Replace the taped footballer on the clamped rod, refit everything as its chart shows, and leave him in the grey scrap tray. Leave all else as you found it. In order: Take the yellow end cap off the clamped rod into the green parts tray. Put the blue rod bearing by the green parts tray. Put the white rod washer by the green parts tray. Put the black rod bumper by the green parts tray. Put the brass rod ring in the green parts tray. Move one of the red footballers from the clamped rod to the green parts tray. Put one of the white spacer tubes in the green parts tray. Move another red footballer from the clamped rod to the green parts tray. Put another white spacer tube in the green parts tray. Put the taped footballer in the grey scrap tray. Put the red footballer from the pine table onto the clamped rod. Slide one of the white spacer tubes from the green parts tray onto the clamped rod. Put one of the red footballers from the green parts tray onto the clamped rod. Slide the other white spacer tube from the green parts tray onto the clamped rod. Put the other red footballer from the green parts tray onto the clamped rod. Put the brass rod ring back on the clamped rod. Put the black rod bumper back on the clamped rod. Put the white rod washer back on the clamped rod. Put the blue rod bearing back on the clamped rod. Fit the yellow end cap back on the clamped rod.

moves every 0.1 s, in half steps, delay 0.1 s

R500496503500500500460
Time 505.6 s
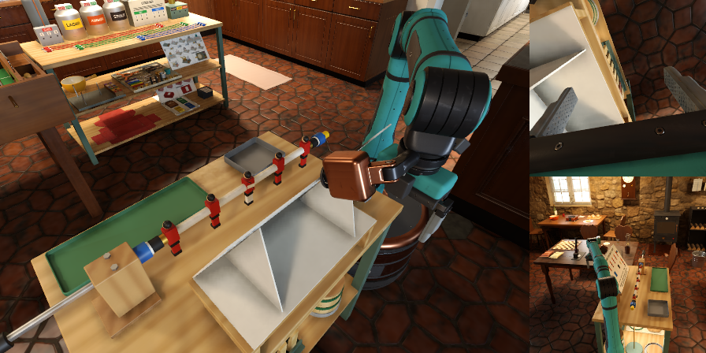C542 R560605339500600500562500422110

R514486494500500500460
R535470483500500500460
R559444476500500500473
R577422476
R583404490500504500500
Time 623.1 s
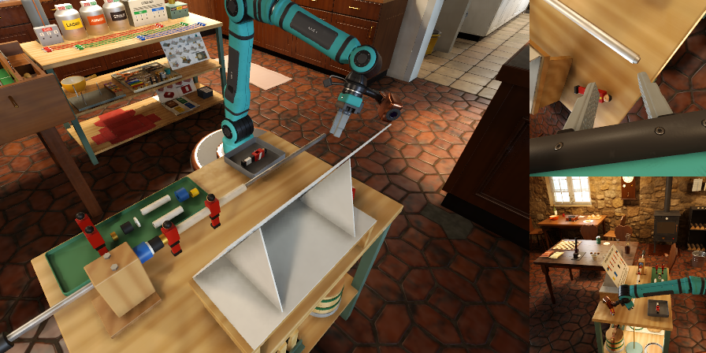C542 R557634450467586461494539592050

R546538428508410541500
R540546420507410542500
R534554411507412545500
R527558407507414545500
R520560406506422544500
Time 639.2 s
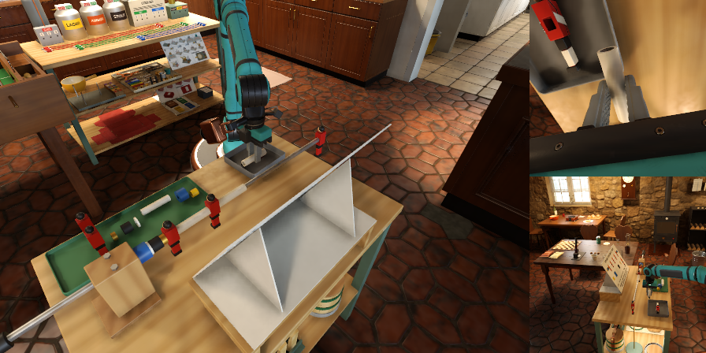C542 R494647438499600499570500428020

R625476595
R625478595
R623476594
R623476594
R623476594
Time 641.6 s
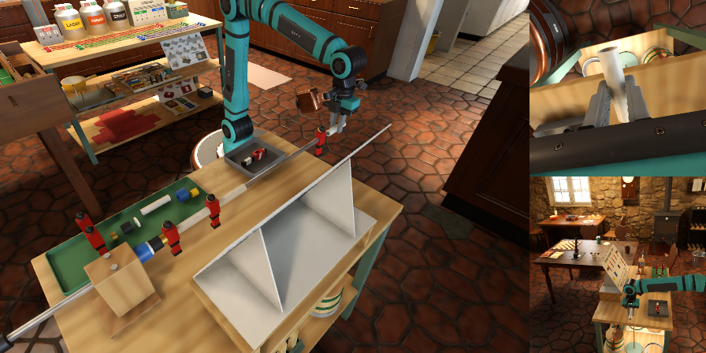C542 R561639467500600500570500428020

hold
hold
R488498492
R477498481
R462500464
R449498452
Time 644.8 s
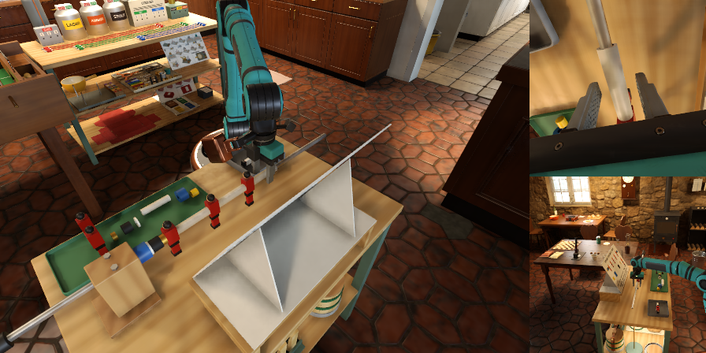C542 R498639406500600500570500428045

R493432499
R471412490
R444412478
R410430462
R384448451
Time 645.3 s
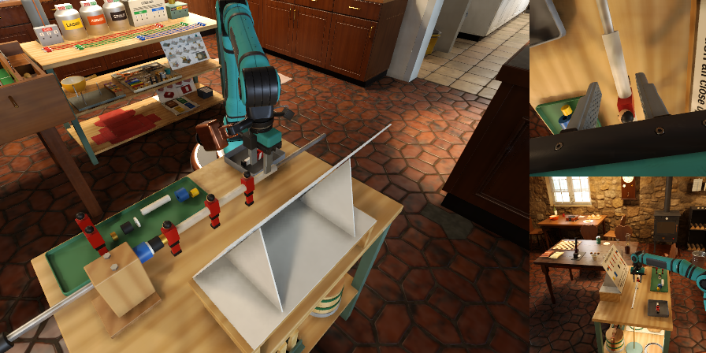C542 R495628405500600500570500428045

R370462443
R364468440
R361470441
R361474441
R359482439
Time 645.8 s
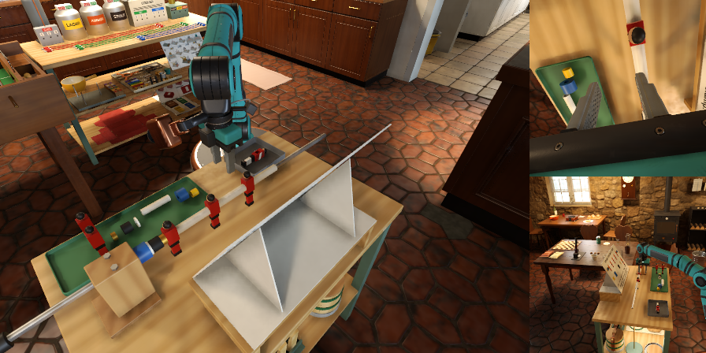C542 R471620394500600500570500429045

R359490439499500501500
R359502439
R361510441
R364522440
R365530439
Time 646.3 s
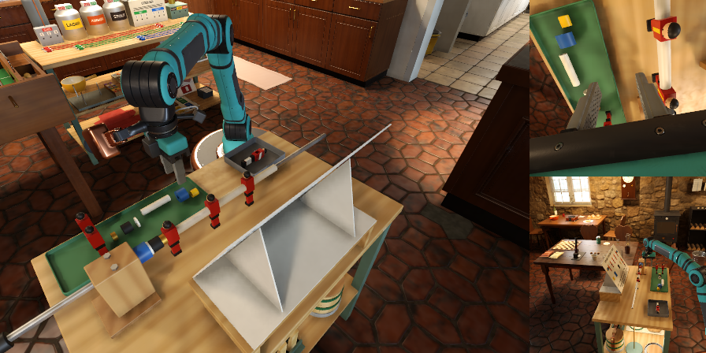C542 R443618381500600500570500429045

R367538440
R368544442
R370546443
R374546444
R382542450
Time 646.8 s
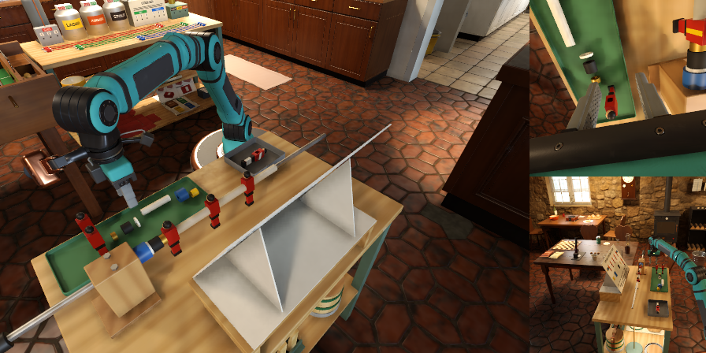C542 R416626369500600500570500429045

R398538456
R420528466
R441520475
R467512485
R483504495
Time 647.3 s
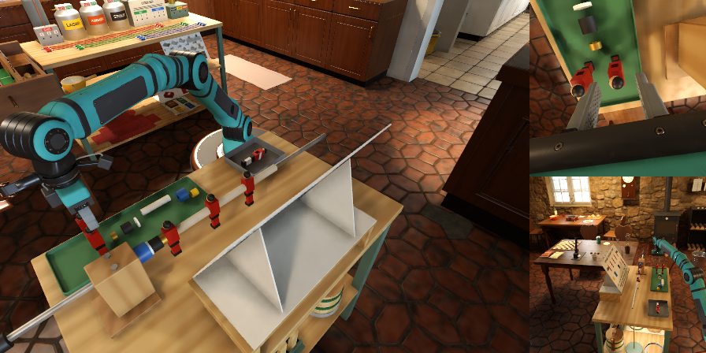C542 R396634360500600500570500429045

hold
hold
hold
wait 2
R504496501
R507496501
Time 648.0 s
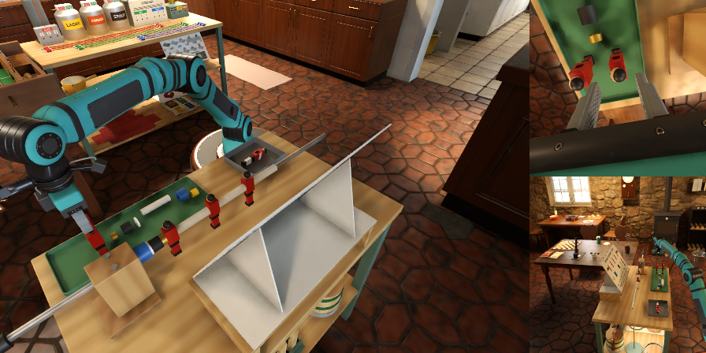C542 R394635359500600500570500428045

hold
hold
hold
hold
R502524504
R502550504
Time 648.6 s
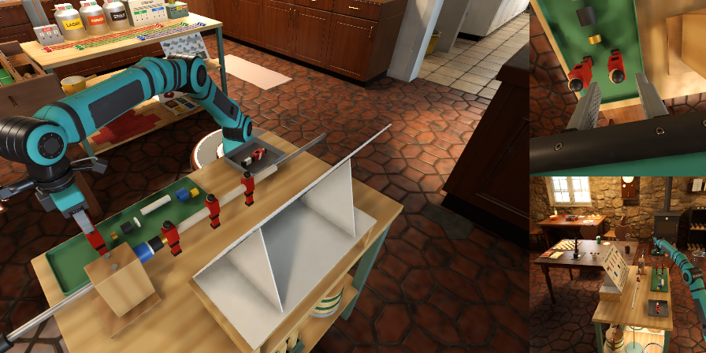C542 R394635359500600500570500428045

R502574504
R503578503
R503566503
R503552503
R503530503
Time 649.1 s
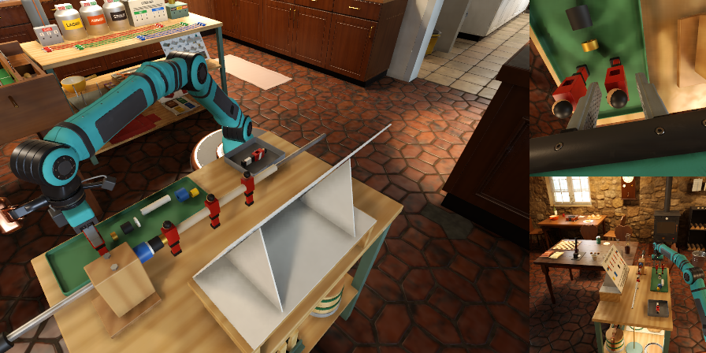C542 R394649360500600500570500429045

hold
hold
hold
R501496501500500500468
hold
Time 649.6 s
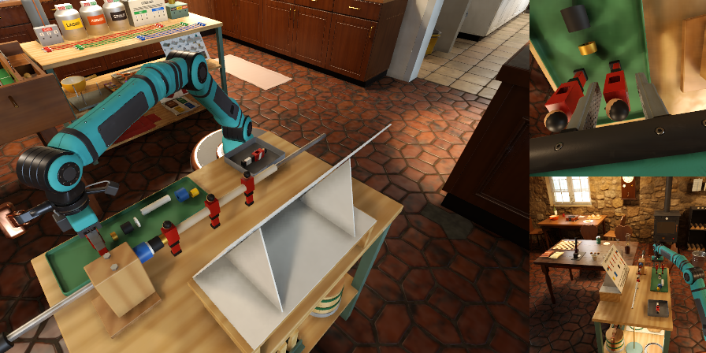C542 R395652360500600500570500429043

hold
hold
R503492503
R506470505
R513446512
R538440530
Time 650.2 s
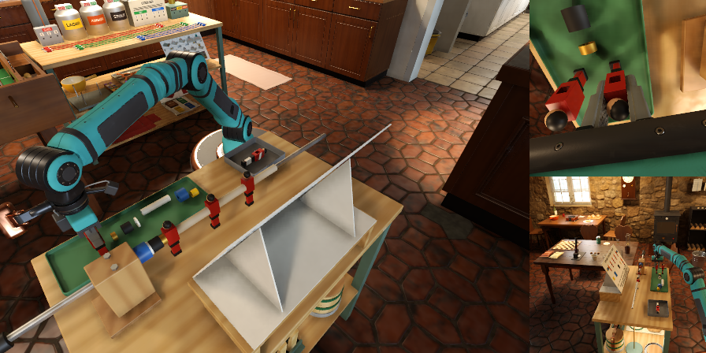C542 R395651360500600500570500428022

R567450552
R596470573
R613480587
R620488594
R623490597
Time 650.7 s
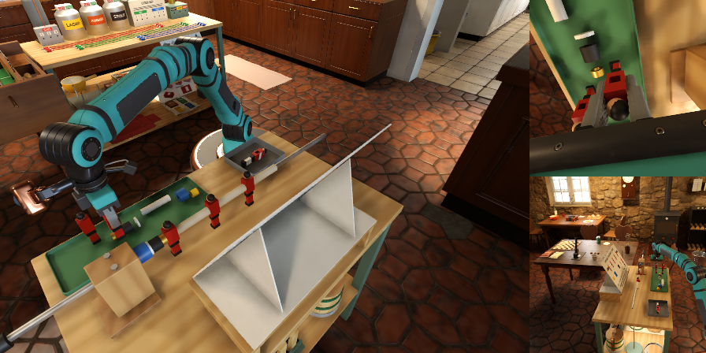C542 R407643369500600500570500428022

R623492597
R623492597
R625492598
R625492598
R625492598
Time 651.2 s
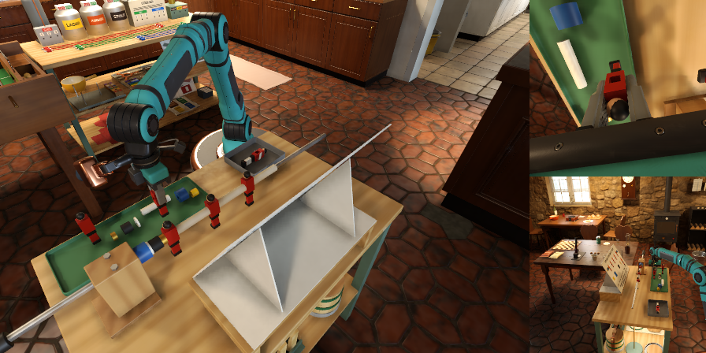C542 R432642388500600500570500428022

R623492597
R623492597
R623492597
R623492597
R623492597
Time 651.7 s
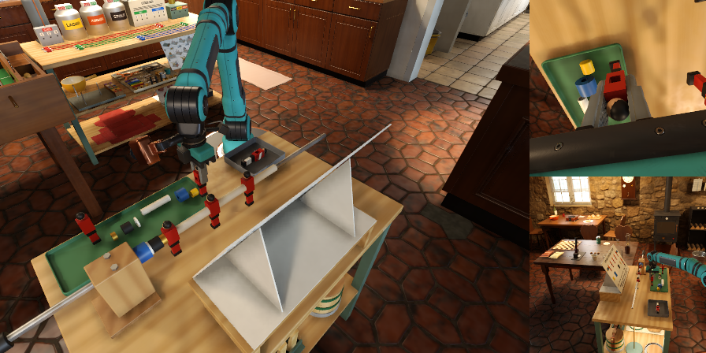C542 R457641407499600500570500428022

R623492597
R622492598
R622494598
R623494597
R623492597
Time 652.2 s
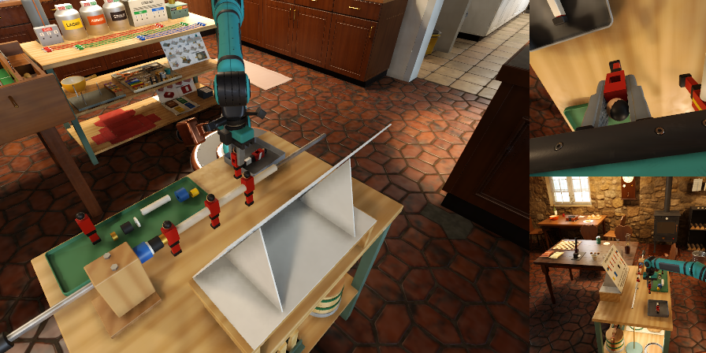C542 R481640426499600500570500428021

R623492597
R622492595
R622492595
R622492595
R623492597
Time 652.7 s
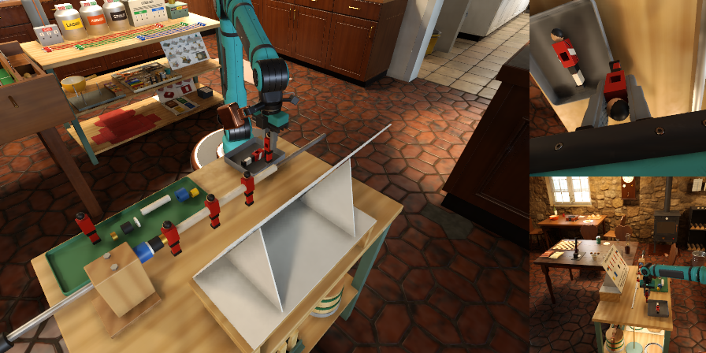C542 R506639445499600500570500428021

R622492598
R622492598
R623492597
R624494590
R627498567
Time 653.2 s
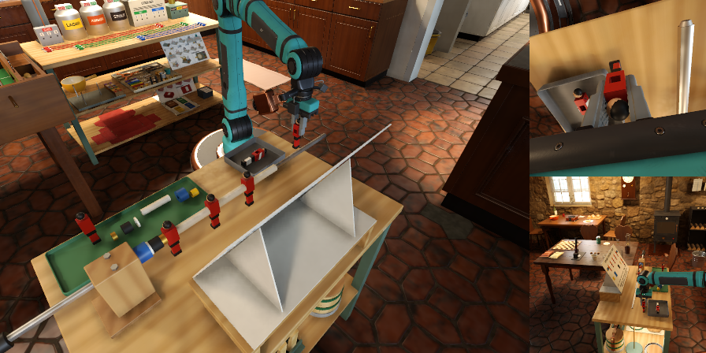C542 R530638463499600499570500428021

R626502536
R610508494
R588510459
R549508442
R518504446
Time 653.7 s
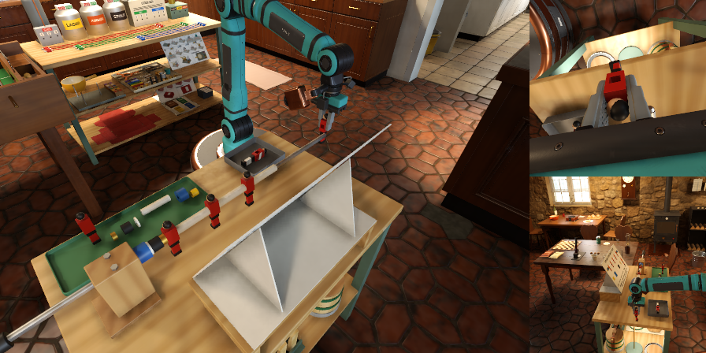C542 R554639469499600500570501429021

R499500463
hold
hold
hold
hold
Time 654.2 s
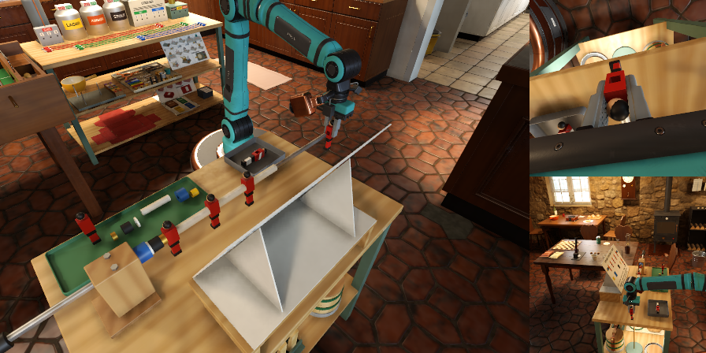C542 R556640462500600500570500429021

hold
hold
R496496502
R494496500
hold
R496498502
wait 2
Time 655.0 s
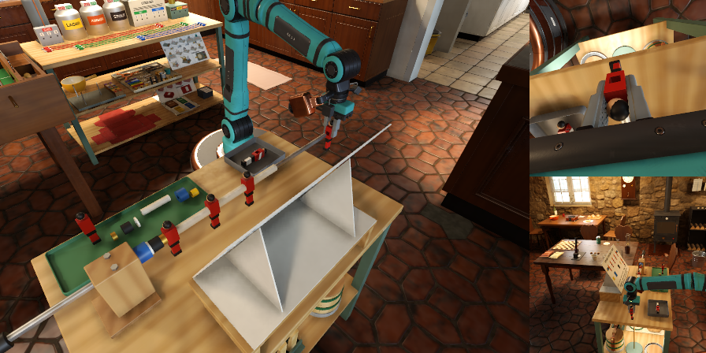C542 R555640462500600500570500429021

hold
R487496493
R477496484
R461496466
R448496451
R427496431
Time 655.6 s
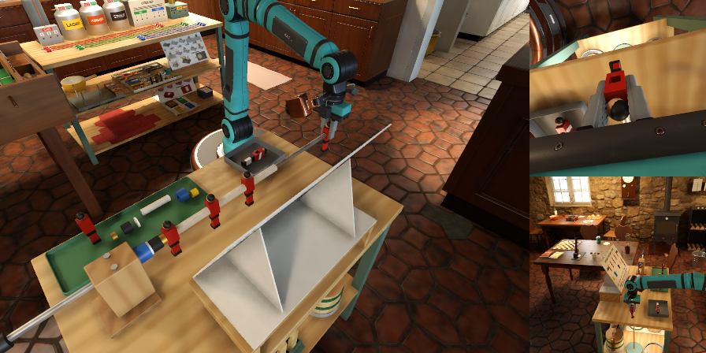C542 R552640458500600500570500429021

R410496415
R397496403
R391498397
R391498397
R394498397
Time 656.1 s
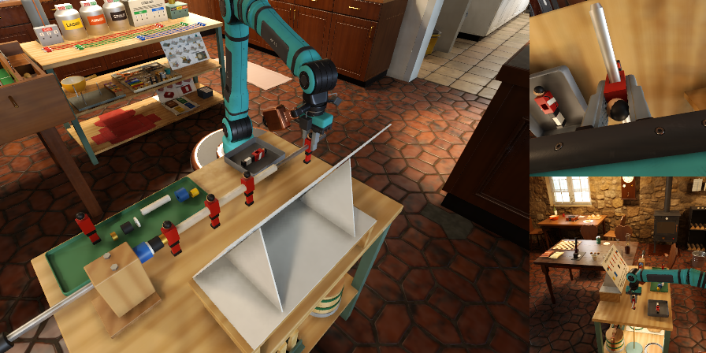C542 R534640441500600501570500429021

R399496403
R407496412
R420498425
R434496438
R449498452
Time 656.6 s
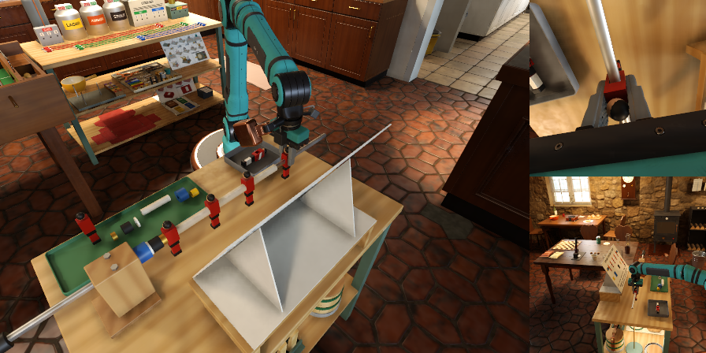C542 R515640423500600500570500429021

R462496467
R477496481
hold
hold
hold
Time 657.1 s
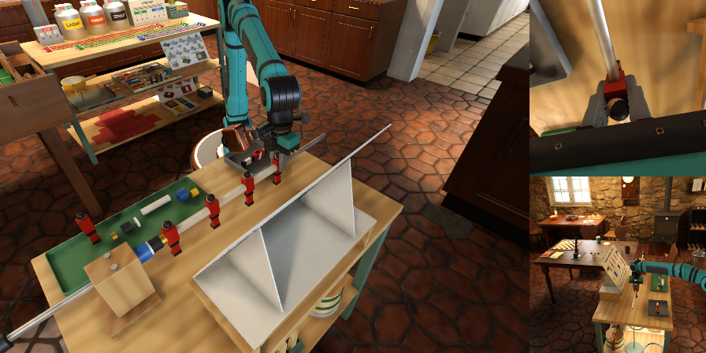C542 R510640417500600500570500428021

R499498501
hold
hold
hold
R499498501500500500522
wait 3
R497484503
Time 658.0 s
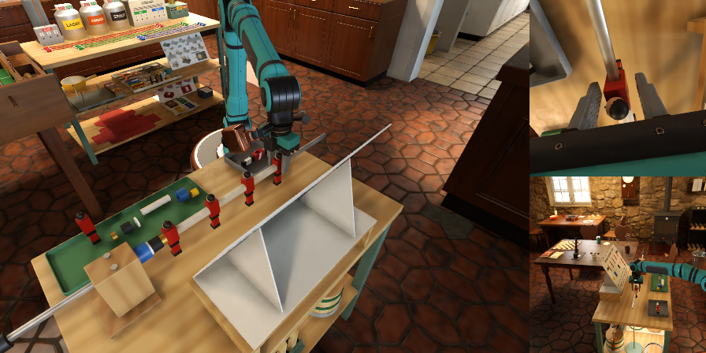C542 R509640417500600500570500428043

R496454502
R493420499
R490390499
R476386496
R447406495
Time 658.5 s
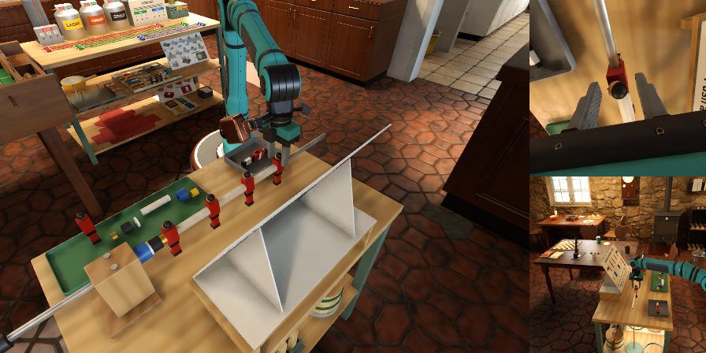C542 R509630417500600500570500428043

R416438490
R385470485
R365492483
R355504482
R352514482
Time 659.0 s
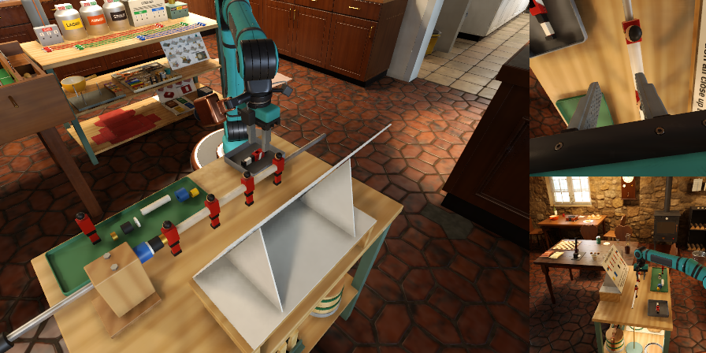C542 R493618414500600500570500428043

R354522480
R355532479
R359542480
R361552482499500501500
R365564483
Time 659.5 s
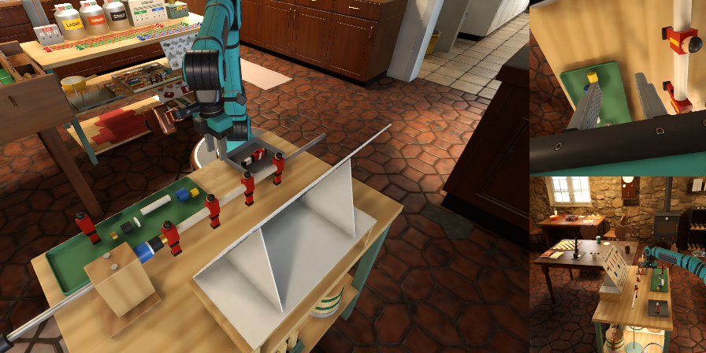C542 R464623410501600500570500429043

R371574483
R376580483
R379584485
R382586485
R388582485
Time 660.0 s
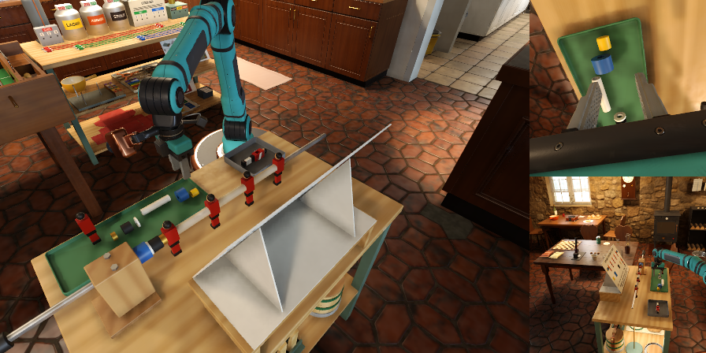C542 R438638406501600500570500429043

R399574488
R415562488
R433548492
R455532496
R474518498
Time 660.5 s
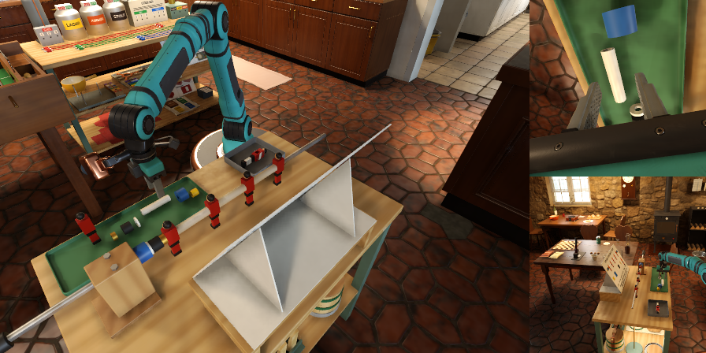C542 R419653404500600500570500429043

hold
hold
hold
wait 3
R506498503
hold
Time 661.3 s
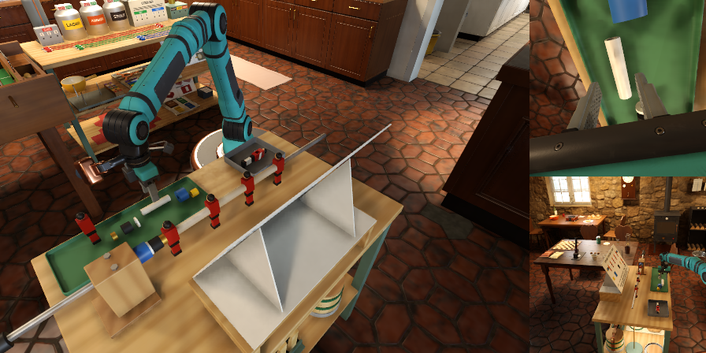C542 R415655403500600500570500429043

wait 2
R501496501
hold
R501498501
R503512500
R504530498500502500500
R504546498
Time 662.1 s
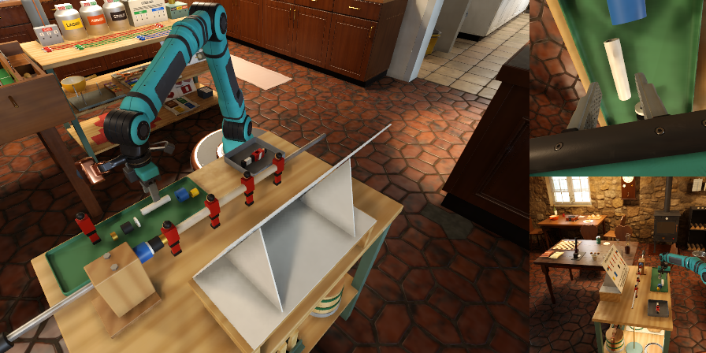C542 R416655403500600500570500429043

R503552500
R501548501
R501538501
R501526501
hold
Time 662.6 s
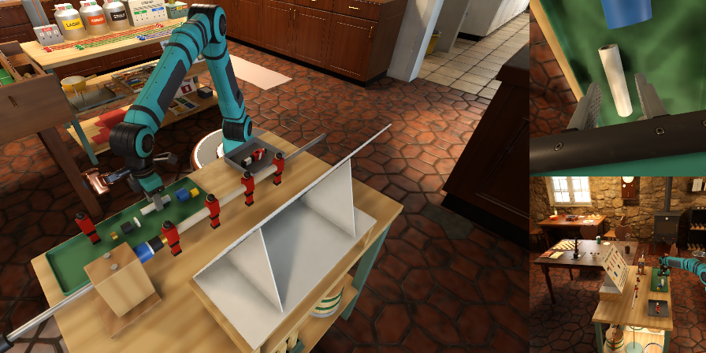C542 R416665403500600500569500428043

hold
hold
hold
R501496501500500500469
hold
hold
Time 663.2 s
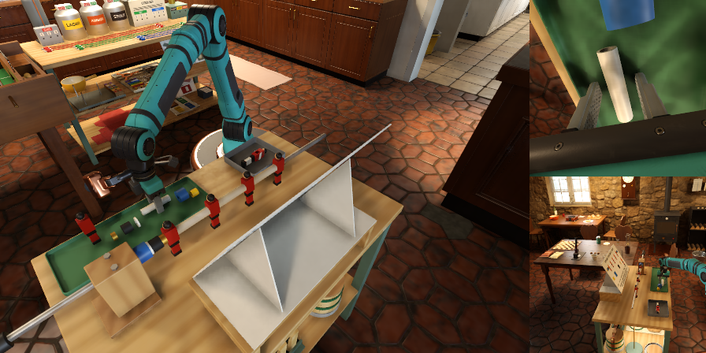C542 R416667403500600500569500428040

hold
R503486503
R504456504
R517428511500500500490
R542418526
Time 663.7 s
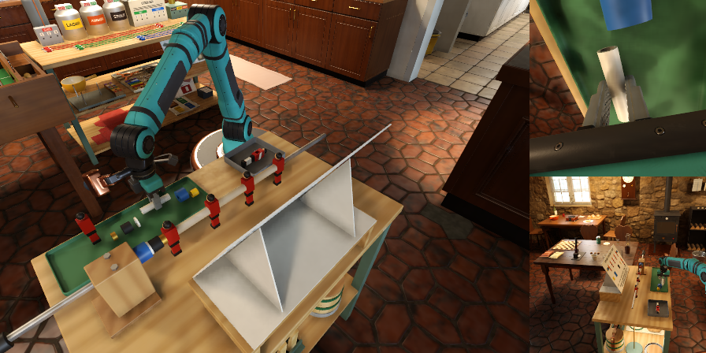C542 R416664403500600500569500428020

R572428543
R601448559
R620464571
R630474578
R633478581
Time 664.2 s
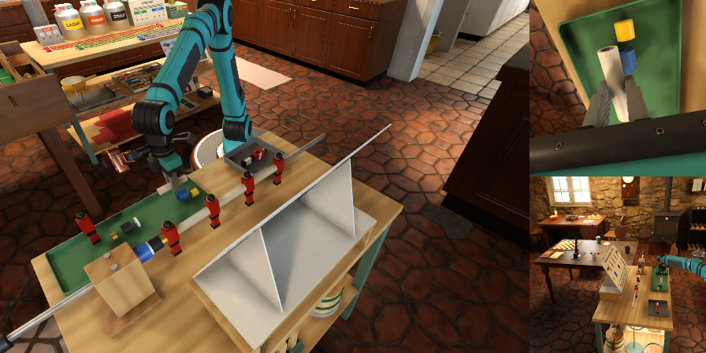C542 R433652412500600500569500428019

R634480579
R634480579
R634482579
R634480579
R634480579
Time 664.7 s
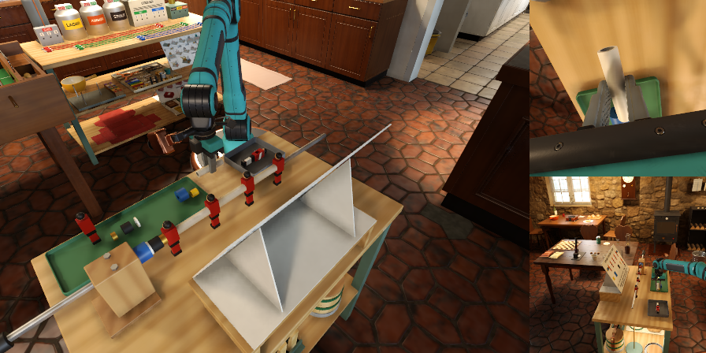C542 R459649427499600500569500428019

R634480579
R634482579
R633482581
R633480581
R633480581
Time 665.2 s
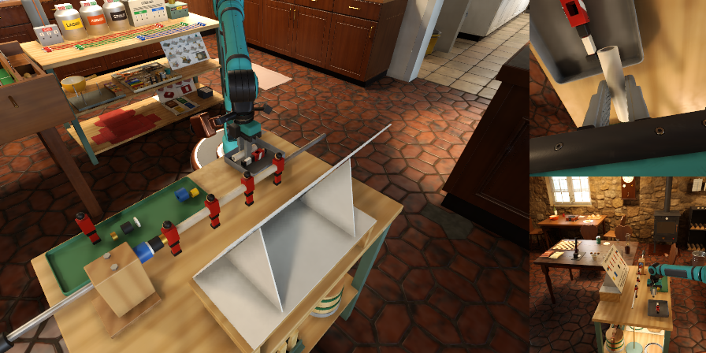C542 R486645443499600500569500428019

R634480579
R634480579
R634482579501498499500
R634480579
R634480579
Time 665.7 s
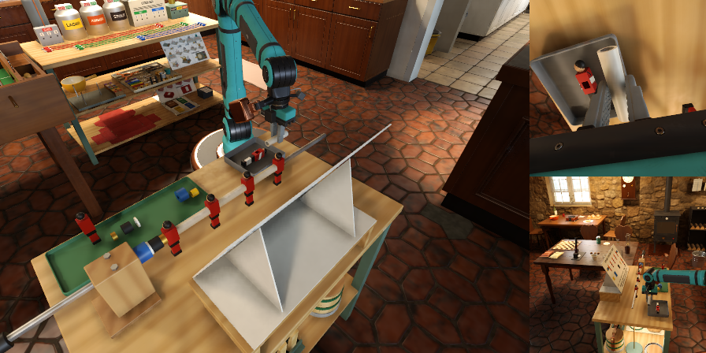C542 R513642458499600500569500428019

R634480579
R634480579
R634482574
R635486555
R631492527
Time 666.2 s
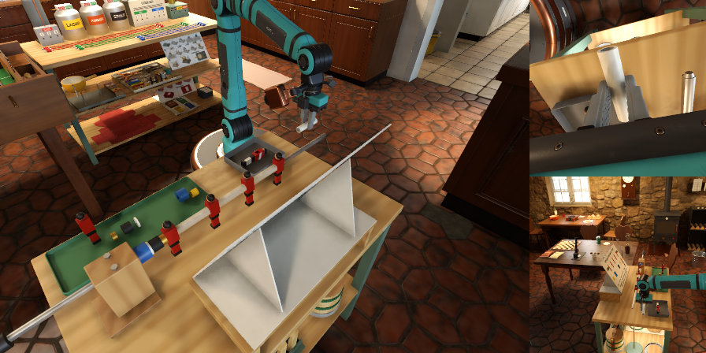C542 R539638473499600500570500428019

R616500491
R592506463
R566506453
R543506458
R522502474499500499500
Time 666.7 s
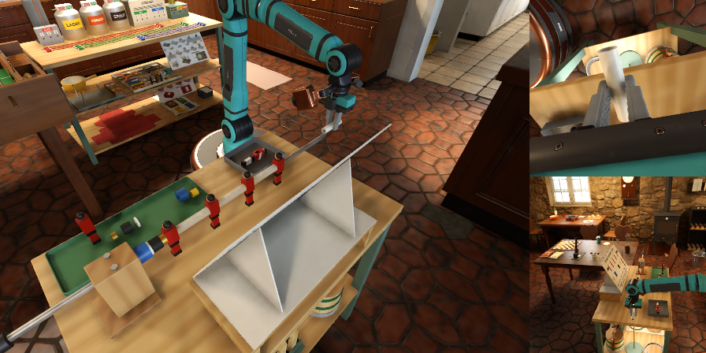C542 R559639470499600501570501428019

hold
hold
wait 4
R496498502
hold
hold
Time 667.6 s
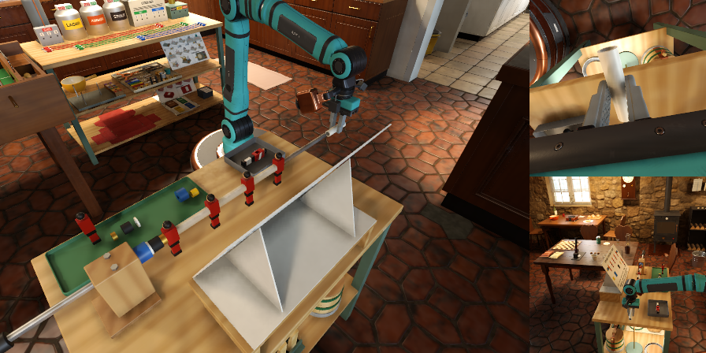C542 R561640467500600500570500428019

R497496503
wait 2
R489496495
R480496484
R467496471
R453498459
